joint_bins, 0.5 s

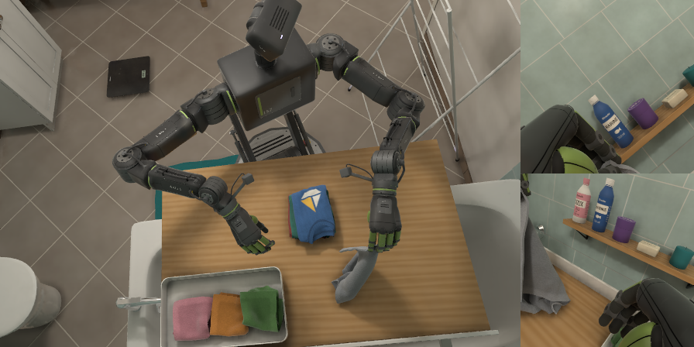R joints 117 73 -102 119 73 -49 65, 507 -236 1065, 25 39 -89, 97 -6 24, 31, tips 15 24 124, 21 69 125, 4 70 125, -13 70 122, -27 71 109. L joints 88 22 -60 78 52 -47 27, 679 2 1166, 53 -33 -78, -66 41 -63, 0, tips 16 -39 124, 21 -51 126, 3 -48 125, -12 -47 121, -28 -49 109. Torso joints 360. Base. Camera 805 -252 2248, -38 6 -92, 41 90 -11

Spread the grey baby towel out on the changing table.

126 121 134 134 116 127 174 82 128 128 128 128 128 128 128 128 128 128 128 128 128 128 128 144 141 143 123 155 122 103 0 128 128 128 128 128 128 128 128 128 128 128 128 128 128 128 128 128 128 128
